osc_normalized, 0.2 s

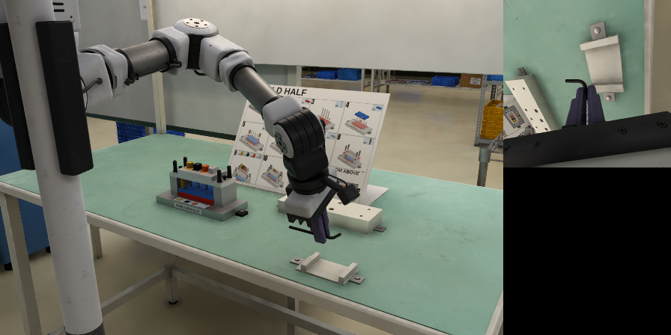R 500 -371 65, 36 -8 -93, -91 18 -37, 5. Base. Camera -283 -599 452, 86 41 -30, 42 -91 -2

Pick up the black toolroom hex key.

[0.231, 0.211, 0.032, 0.036, 0.207, -0.002, 0.91, 0.000, 0.000, 0.000]
